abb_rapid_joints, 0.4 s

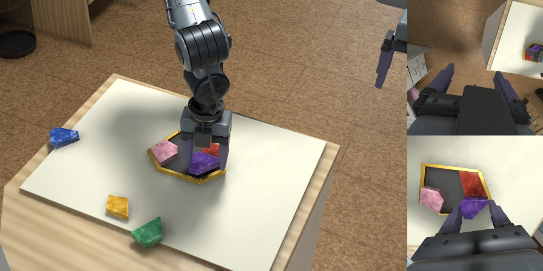R joints 89 59 -108 107 -71 -6 122, 432 -333 54, 0 0 -100, -26 96 0, 61. L joints 155 3 -132 114 -31 47 -159, 389 15 340, 0 0 -100, 0 -100 0, 94. Torso joints 513. Camera 1213 38 955, -65 -31 -69, -44 90 0
T_ROB_R: MoveAbsJ [88.9,59.1,-108.4,107.1,-71.5,-6.1,121.7], vmax, fine, tool0;
T_ROB_R: g_MoveTo 61.4;
T_ROB_L: MoveAbsJ [155.2,3.1,-132.0,113.6,-30.5,47.2,-158.7], vmax, fine, tool0;
T_ROB_L: g_MoveTo 94.0;
Set_torso [512.7];

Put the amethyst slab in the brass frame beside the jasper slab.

T_ROB_R: MoveAbsJ [87.7,58.6,-108.6,106.3,-70.3,-6.8,121.1], vmax, fine, tool0;
T_ROB_R: g_MoveTo 51.3;
